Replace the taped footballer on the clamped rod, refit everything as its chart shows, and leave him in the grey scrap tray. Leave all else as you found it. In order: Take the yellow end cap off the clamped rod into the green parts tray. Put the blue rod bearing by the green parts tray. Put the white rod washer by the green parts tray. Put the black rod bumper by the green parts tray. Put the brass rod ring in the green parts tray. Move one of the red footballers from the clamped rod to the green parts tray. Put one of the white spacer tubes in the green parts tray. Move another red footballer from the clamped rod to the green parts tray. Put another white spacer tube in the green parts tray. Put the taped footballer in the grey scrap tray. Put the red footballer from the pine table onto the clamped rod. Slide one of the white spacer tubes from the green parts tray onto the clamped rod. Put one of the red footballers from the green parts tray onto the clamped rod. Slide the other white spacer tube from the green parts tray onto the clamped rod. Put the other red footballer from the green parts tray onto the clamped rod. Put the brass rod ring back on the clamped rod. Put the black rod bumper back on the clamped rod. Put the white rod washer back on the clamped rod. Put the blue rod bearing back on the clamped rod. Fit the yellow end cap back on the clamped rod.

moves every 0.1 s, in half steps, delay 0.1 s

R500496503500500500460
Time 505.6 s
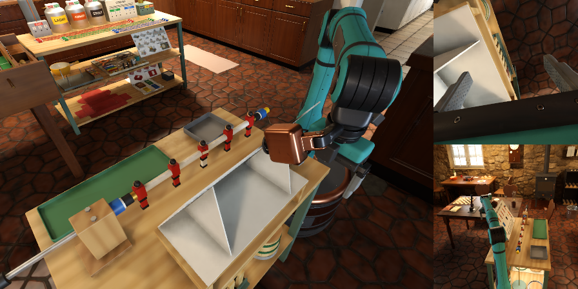C542 R560605339500600500562500422110

R514486494500500500460
R535470483500500500460
R559444476500500500473
R577422476
R583404490500504500500
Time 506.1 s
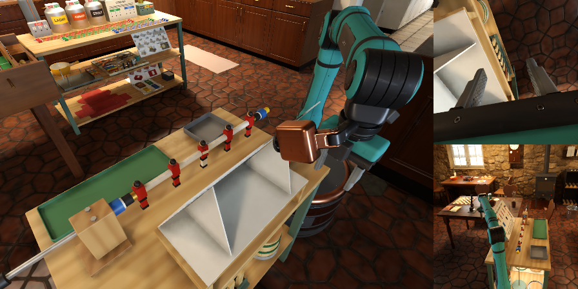C542 R565600336500600500562500422062

R580394509500512500500
R567398525499528499500
R552410535499550499500
R539424537499568499500
R534434537500580500500
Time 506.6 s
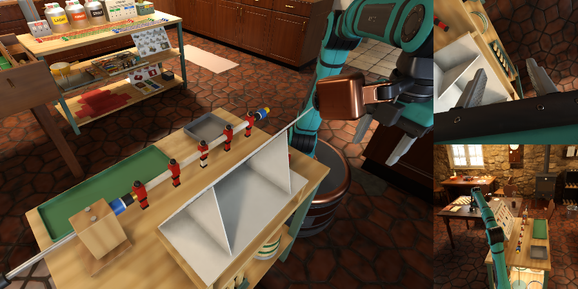C542 R579581338500600500547500412062

R531442534501580499500
R526448530501572499500
R521458528500560500500
R515466522500546500500
R512478517500530500500
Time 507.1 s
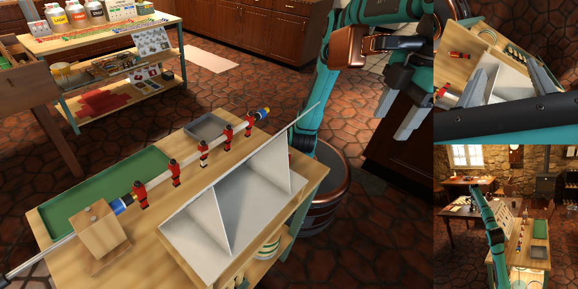C542 R584571344500600500499500400062

hold
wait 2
R500496503
hold
hold
B499496503
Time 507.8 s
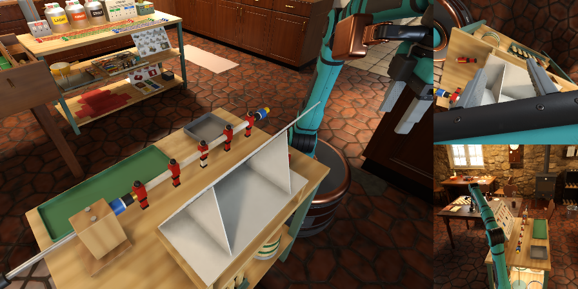C542 R585569345500600500489500401062

B498489507
B497480512
B496473516
B494466521
B493459526
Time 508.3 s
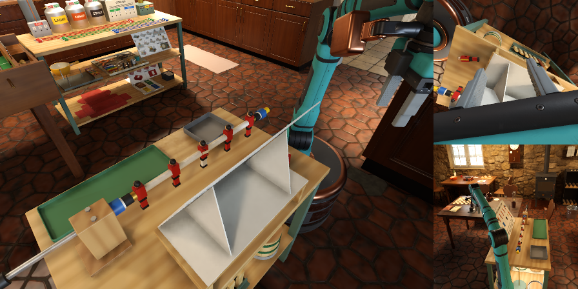C542 R587569352500600500493500400062

B493452530
B492446533
B491440537
B491436540
B491432542
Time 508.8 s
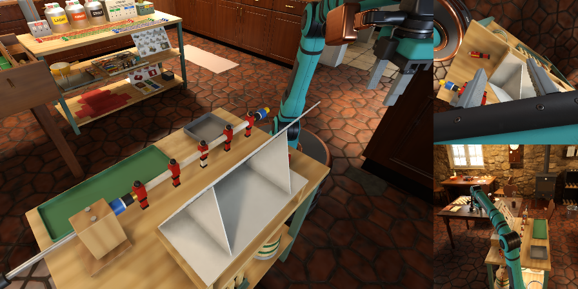C542 R591569371500600500505500400062

B490429544
B489426545
B489425546
B490424547
B490425547
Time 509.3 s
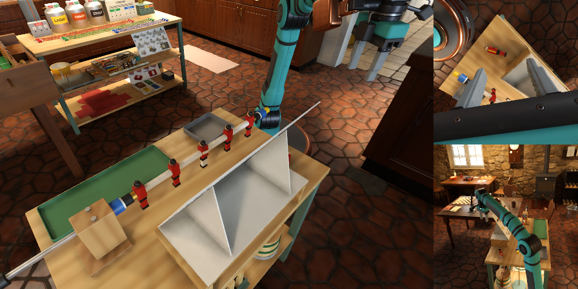C542 R592569399500600500521500402062

B490426546
B490428544
B490430543
B490434541
B491439538
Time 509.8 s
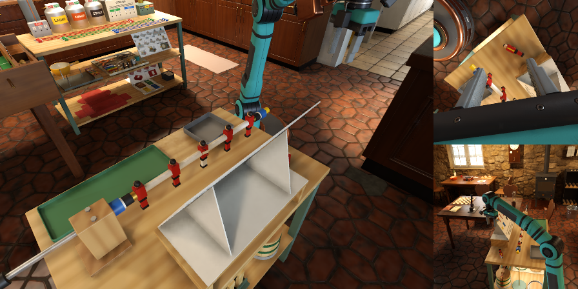C542 R589569427500600500536500407062

B492444535
B493449532
B493455528
B494462523
B495470519
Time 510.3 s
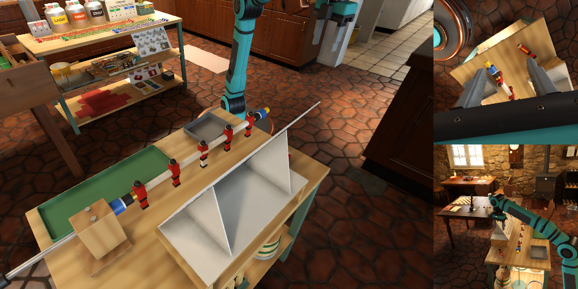C542 R585569446500600500547500412062

B496477514
B497485509
B499493504
B501493505
B504485510
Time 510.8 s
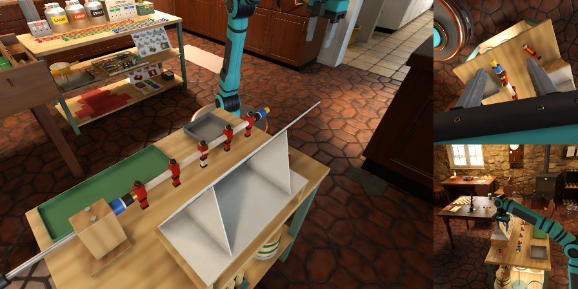C542 R582569452500600500550500413062

B507471518
B511458526
B514448533
B516441537
B517438540
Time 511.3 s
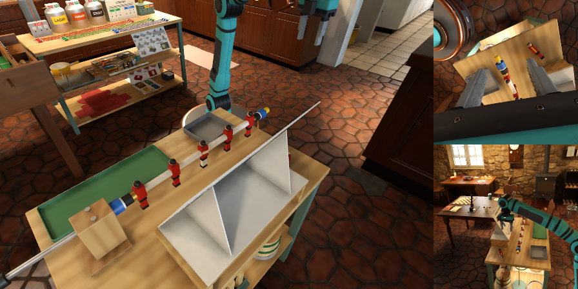C542 R575569458500600500557500418062

B518437540
B517440539
B515445535
B512454529
B509465522
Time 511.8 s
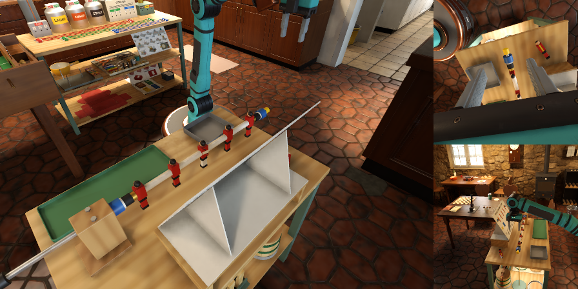C542 R563569466500600500568500426062

B505479514
B502492506
hold
hold
hold
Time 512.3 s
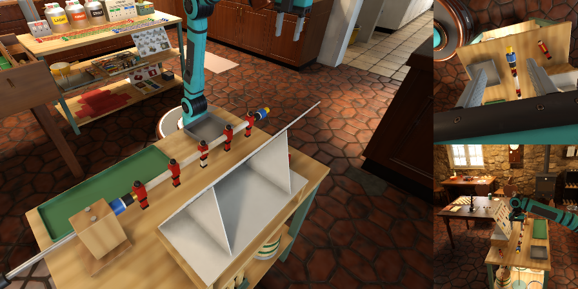C542 R561569467500600500570500429062

hold
R493526499
R491558495
R486592489
R483614486
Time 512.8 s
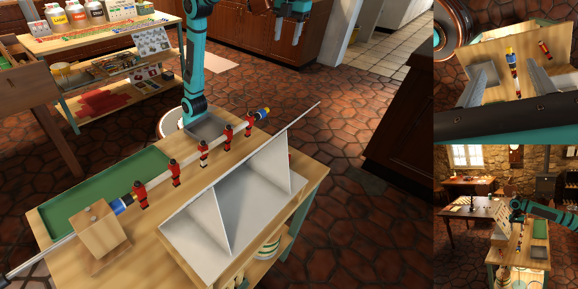C542 R560574467500600500570500429062

R481624485
R478630485
R478630485
R480632484500502500500
R478630482
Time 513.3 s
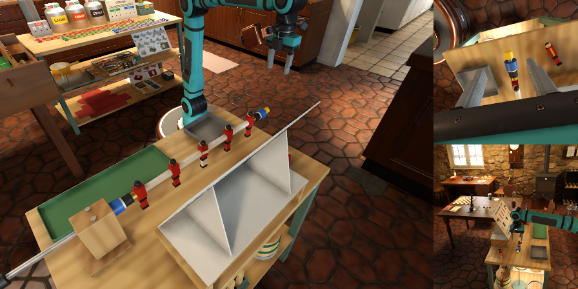C542 R557600463500600500570500429062

R477630481
R474626481
R474622481
R475610482
R480594484
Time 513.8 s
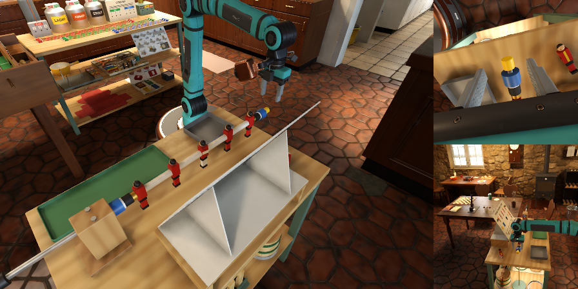C542 R552626459500600501570500428062

R484574488
R488554492
R491532495
hold
hold
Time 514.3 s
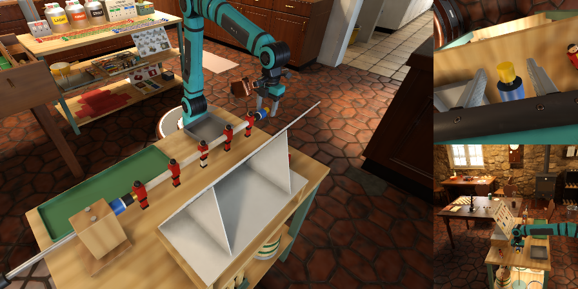C542 R550639456500600500570500428062

hold
R497496503
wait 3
R497494503
R496494504
hold
hold
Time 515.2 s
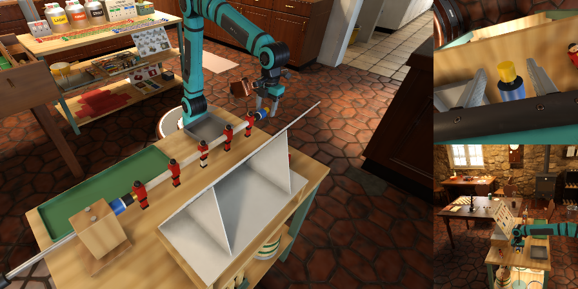C542 R549639457500600500569500428062

hold
R501498501
R503498500
hold
hold
R499498501
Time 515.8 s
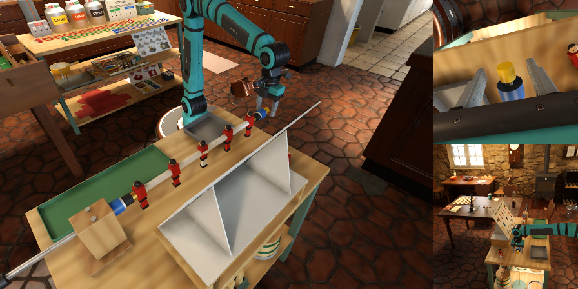C542 R550639457500600500569500428062

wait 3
R499498501499500499460
R499498501499500499460
R499496501500500500460
R499496501500500500500
hold
hold
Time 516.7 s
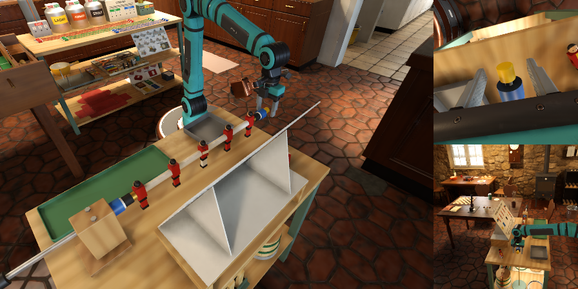C542 R550639456500600500569500428062

R497498503500500500460
R497498503500500500480
hold
hold
R502498507
R522498526
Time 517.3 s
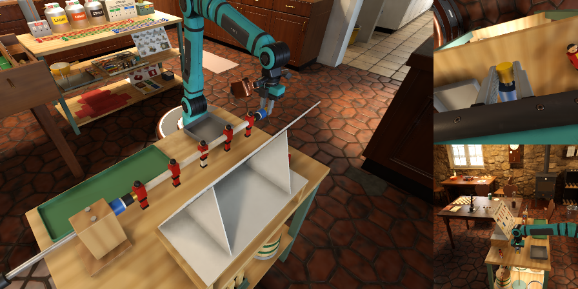C542 R550639456500600500570500428023

R541498550
R539496567
R513496570
R462498558
R415502538
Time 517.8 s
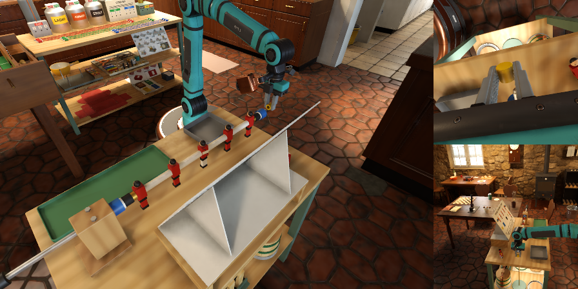C542 R555639466500600500570500428023

R380506505
R365508474
R361510449
R361512435
R361510429
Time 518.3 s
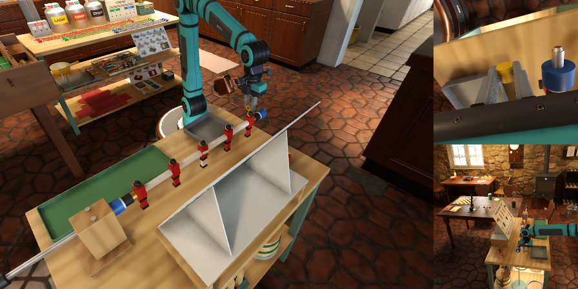C542 R532641464501600501570500428023

R359510428
R359510428
R361512426
R361512426
R361512426
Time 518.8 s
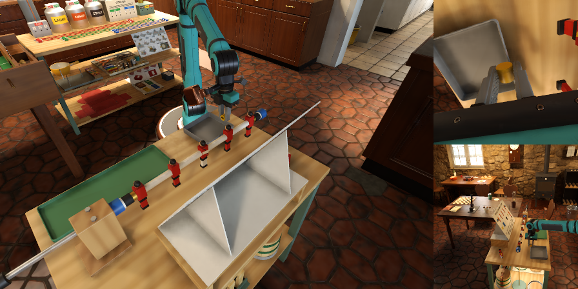C542 R505644450501600501570500428023

R361510426
R361510426
R361512426
R361512426
R361512426
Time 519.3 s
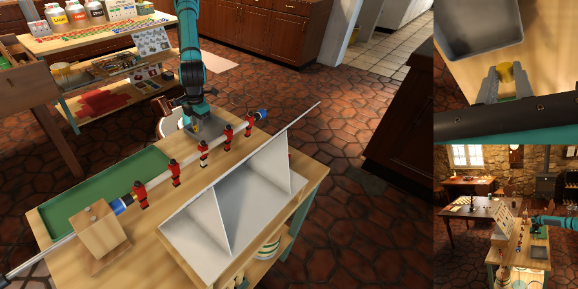C542 R477647436501600500570500428023

R362512428
R368512430
R376512436
R394516444
R414522455
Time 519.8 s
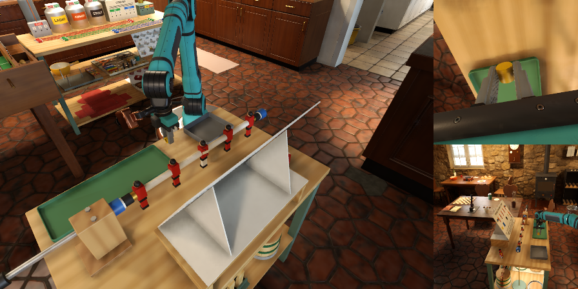C542 R451649422501600500569500428023

R440528468
R463532481
hold
R494512497
hold
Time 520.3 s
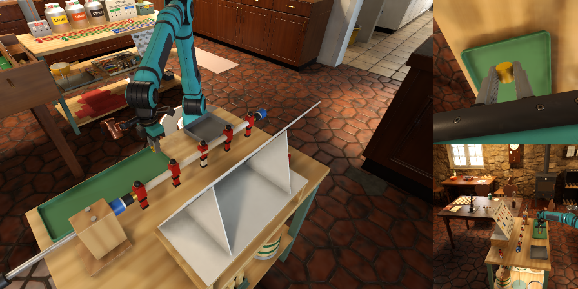C542 R441655416500600500570500428023

hold
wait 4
R503498500
hold
hold
R501498501
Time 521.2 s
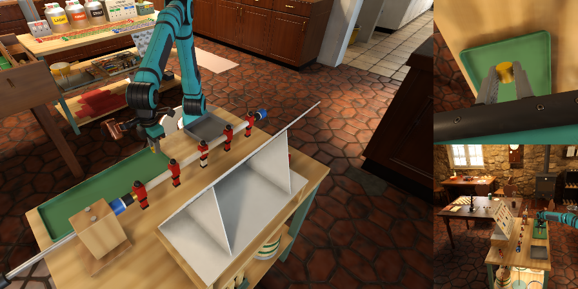C542 R441655416500600500570500428023

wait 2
R504516504
R506534505
R506550505
R504550504
R503542503
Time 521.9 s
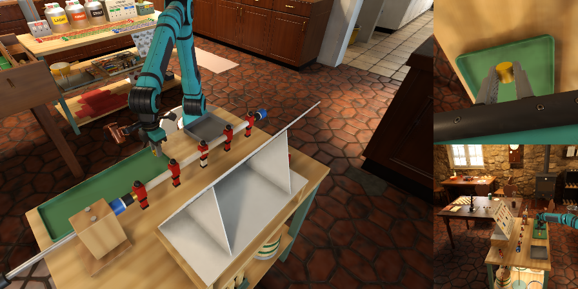C542 R442661417500600500570500428023

R501534501
R501520501
hold
hold
R500498503
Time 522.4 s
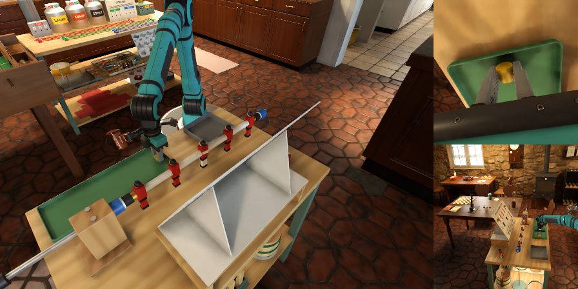C542 R442666417500600500570500428023

hold
hold
R501498501500500500539
hold
hold
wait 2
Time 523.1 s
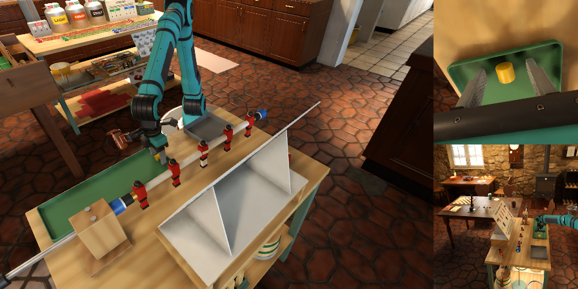C542 R442667417500600500570500428062

hold
R500478503
R500446503
R512410508
R532388516
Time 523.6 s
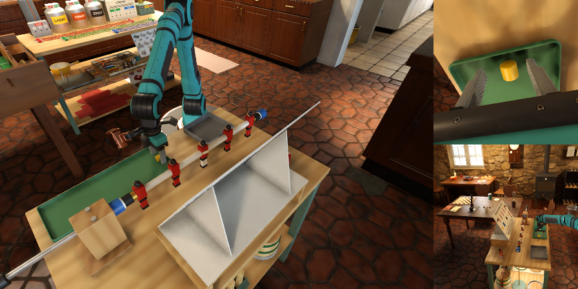C542 R442664417500600500570500428062

R562392531
R593412547
R616438560
R629454567
R634464568
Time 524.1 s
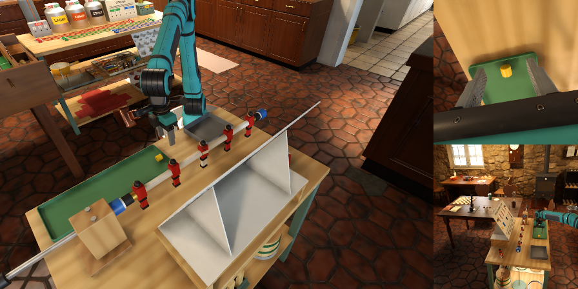C542 R455646423500600500569500428062

R636466568
R638468569
R638468569
R637468571
R637468571
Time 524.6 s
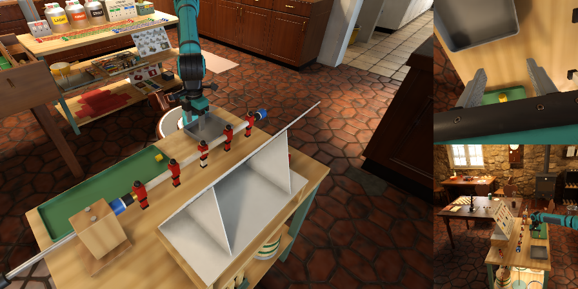C542 R482639436499600500569500428062

R637468571
R637468571
R636470568
R635468569
R638470561
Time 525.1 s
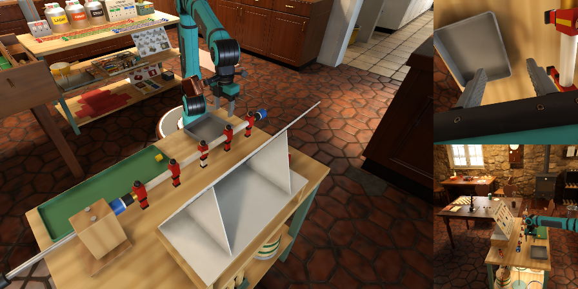C542 R509633449499600500569500428062

R640470547
R633480516
R618492482
R591516462
R561546461
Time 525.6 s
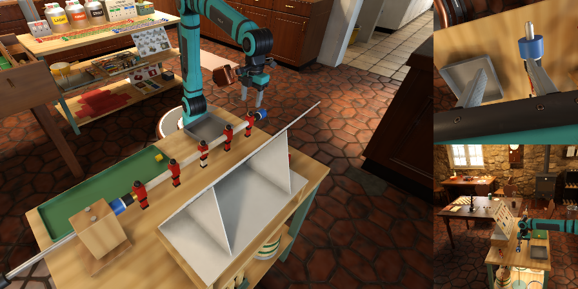C542 R536628456499600500569500428062

R535562472
R515562487
R504548496
hold
R499510501
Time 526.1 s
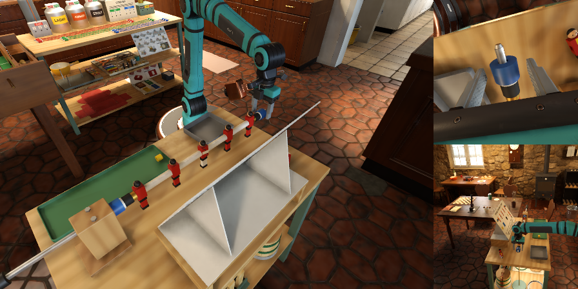C542 R544639450500600500570500428062

hold
hold
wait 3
R497496503
R494496503
hold
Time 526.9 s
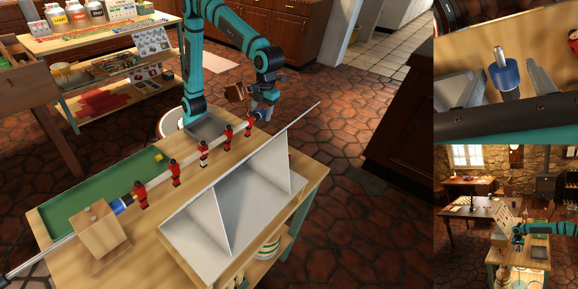C542 R544640450500600500570500428062

hold
hold
hold
R499498501500500500463
hold
hold
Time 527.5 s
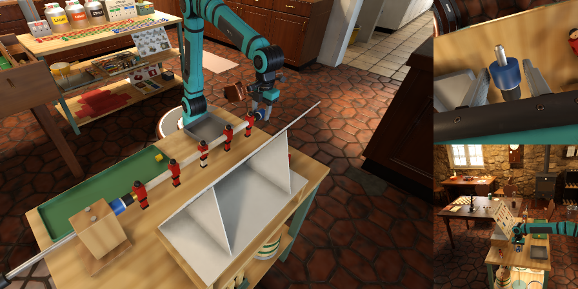C542 R544640450500600500570500428041

hold
R512496517
R535496539
R563496567
R585496588
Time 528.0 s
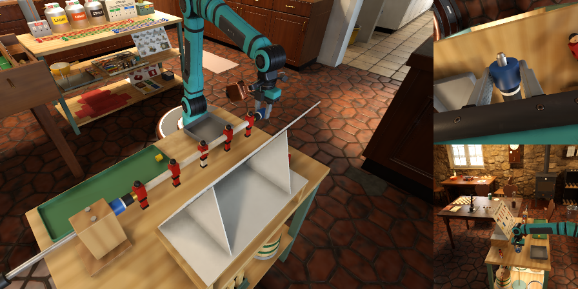C542 R547640453500600500569500428039

R577496600
R546498603
R493498601
R438498595
R395500568
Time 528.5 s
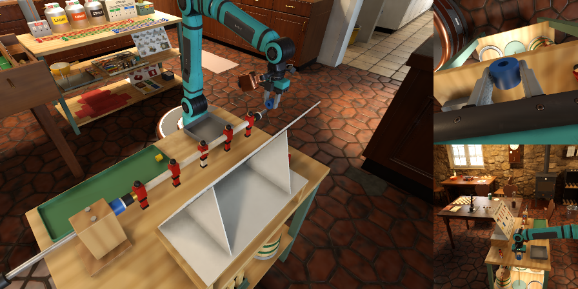C542 R556640472500600500570500428039

R368502530
R359506486
R363508450
R366508429
R367510419
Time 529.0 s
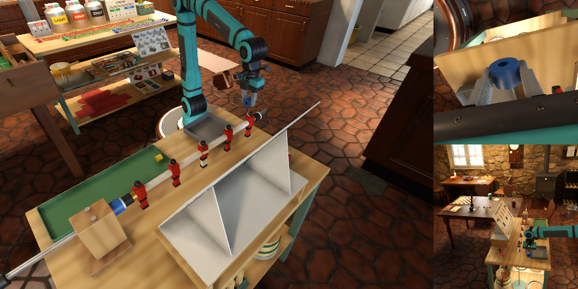C542 R531641474501600501570500428039

R369510415
R367510414
R369508412
R369508412
R369510412
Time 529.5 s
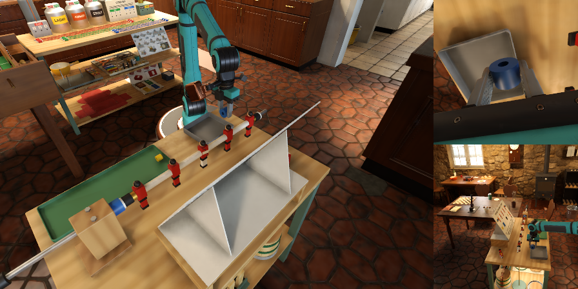C542 R506644457501600501570500428039

R369510412
R369510412
R369510412
R369510412
R367510411
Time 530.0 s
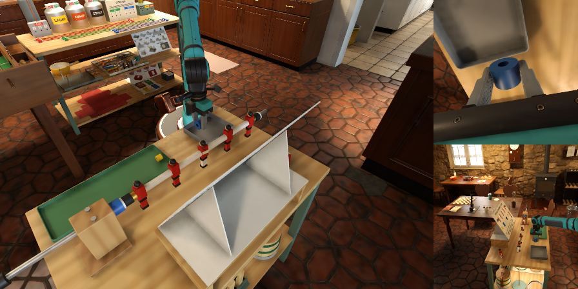C542 R480646440501600501570500428039

R369510412
R369510412
R369510412
R369510412
R374520418
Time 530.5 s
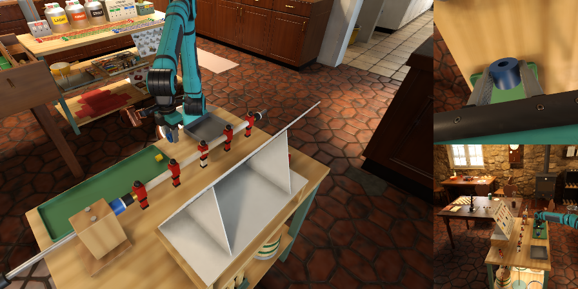C542 R454648423501600501570500428039

R390536427
R416556443
R447570463
R471572481
R490562493
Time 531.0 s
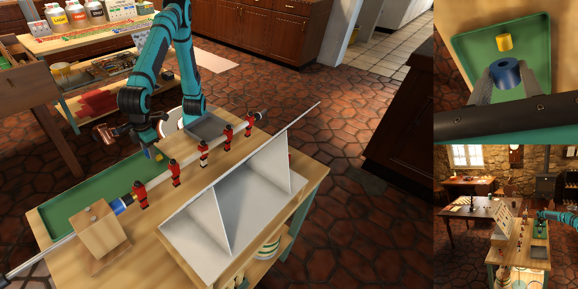C542 R436658411501600501570500428039

R496544499
hold
hold
R501500501
hold
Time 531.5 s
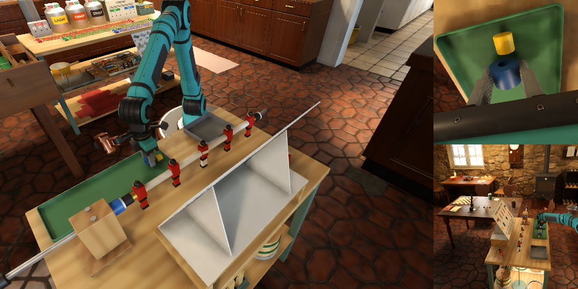C542 R435665410500600500570500428039

hold
hold
hold
R504498501
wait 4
R501498501500500500518
